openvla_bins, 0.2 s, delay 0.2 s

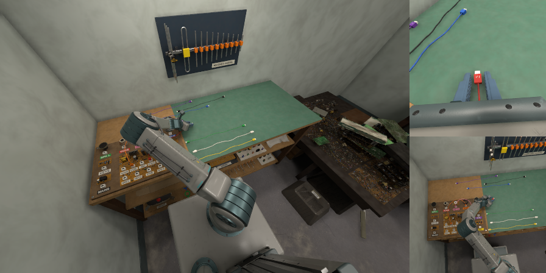R -106 -94 1004, 49 -11 86, 78 49 -39, 23. Base. Camera 745, 0 -62 -78

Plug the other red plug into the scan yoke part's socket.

128 128 128 128 128 128 0 128 128 128
